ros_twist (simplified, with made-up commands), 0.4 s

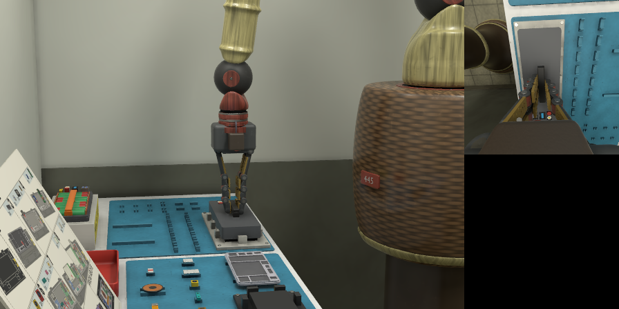R 409 -206 885, 0 0 -100, 97 -26 0, 13. Base. Camera 1009 1130 1270, -40 -90 -18, -91 41 0

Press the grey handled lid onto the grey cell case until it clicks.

twist: {linear: {x: 0.003, y: -0.003, z: 0.029}, angular: {x: 0.00, y: 0.00, z: 0.00}}
gripper: {position: 0.008}
cmd_vel: {linear: {x: 0.000, y: 0.000}, angular: {z: 0.000}}
